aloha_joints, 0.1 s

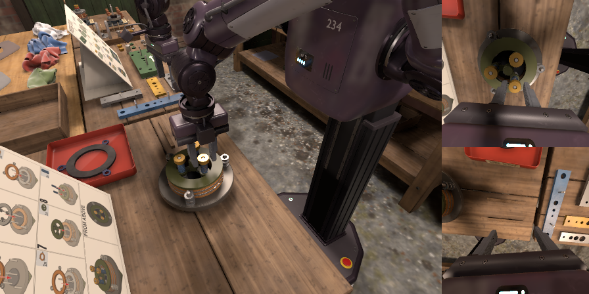R joints 147 61 -135 118 -84 25 -51, 408 -307 172, 0 1 -100, 18 -98 -1, 80. L joints 131 9 -125 106 -53 32 -88, 435 11 122, 0 0 -100, -100 5 0, 34. Torso joints 693. Base. Camera 574 424 537, -30 -68 -66, -90 44 -5
[2.285, 0.149, -2.178, 1.842, -0.919, 0.557, -1.531, 0.31, 2.558, 1.056, -2.363, 2.068, -1.463, 0.431, -0.899, 0.73, 0.693, 0.000, 0.000, 0.000]

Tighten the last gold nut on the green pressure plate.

[2.224, 0.179, -2.108, 1.825, -1.017, 0.522, -1.111, 0.31, 2.558, 1.056, -2.363, 2.068, -1.463, 0.431, -0.899, 0.73, 0.693, 0.000, 0.000, 0.000]
